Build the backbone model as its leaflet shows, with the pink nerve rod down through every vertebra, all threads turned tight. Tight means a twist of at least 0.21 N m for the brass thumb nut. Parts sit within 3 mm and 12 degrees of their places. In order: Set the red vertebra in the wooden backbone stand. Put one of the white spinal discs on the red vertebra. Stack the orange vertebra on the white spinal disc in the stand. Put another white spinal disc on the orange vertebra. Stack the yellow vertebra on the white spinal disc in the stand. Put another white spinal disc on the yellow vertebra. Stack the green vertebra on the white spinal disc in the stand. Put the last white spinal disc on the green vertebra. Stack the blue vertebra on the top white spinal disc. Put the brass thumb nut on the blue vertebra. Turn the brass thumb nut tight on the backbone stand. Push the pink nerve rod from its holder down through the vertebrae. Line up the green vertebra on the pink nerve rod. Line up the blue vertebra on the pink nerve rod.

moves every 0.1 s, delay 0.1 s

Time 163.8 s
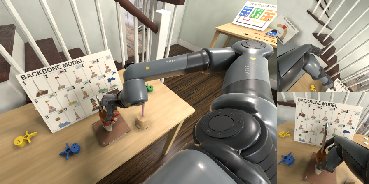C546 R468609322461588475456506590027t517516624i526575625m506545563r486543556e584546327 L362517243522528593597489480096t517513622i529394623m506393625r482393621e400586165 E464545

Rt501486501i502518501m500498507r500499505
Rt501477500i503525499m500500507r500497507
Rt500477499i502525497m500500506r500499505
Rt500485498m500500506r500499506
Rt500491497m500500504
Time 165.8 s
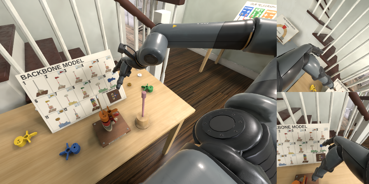C546 R483580355444582488489507599071t517487622i529605624m506544575r487541566e597526309 L362517243522528593597489480096t517513622i529394623m506393625r482393621e400586165 E464545

R514496532499517506500
R514497531499518506500
R514498530499518506500
R514502529500518506500
R514505528501518507500
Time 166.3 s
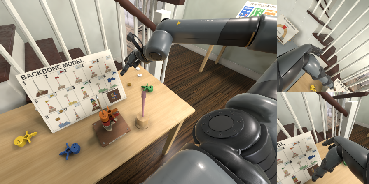C546 R491578373432573507521510597071t517487622i529605624m506544575r487541566e597526309 L362517243522528593597489480096t517513622i529394623m506393625r482393621e400586165 E464545

R515508527502517506500
R514509525502517505500
R511508519501514505500
R508506513501510503500
R504503507501505501500
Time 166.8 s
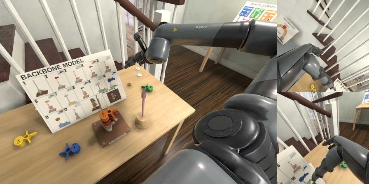C546 R498582387430565529547512587071t517487622i529605624m506544575r487541566e596529312 L362517243522528593597489480096t517513622i529394623m506393625r482393621e400586165 E464545

hold
hold
hold
R500502500 L500502500
R500508500e500506501 L500508500e501508500
R500516500e500514500 L500516500e501516500
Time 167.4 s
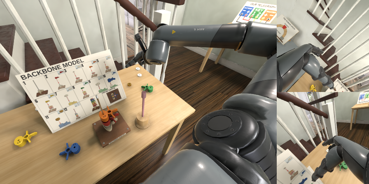C546 R498583388430565532549511586071t517487622i529605624m506544575r487541566e596530312 L362518243522528593597490480096t517513622i529394623m506393625r482393621e400587165 E464545

R499522500e500520501 L500523500e501522500
R500525500e500522501 L500525500e502525500
R500523499e500521500 L500522500e501522500
R500521499e500520500 L500520500e500520500
R500519500e500520500 L500520500e500520500
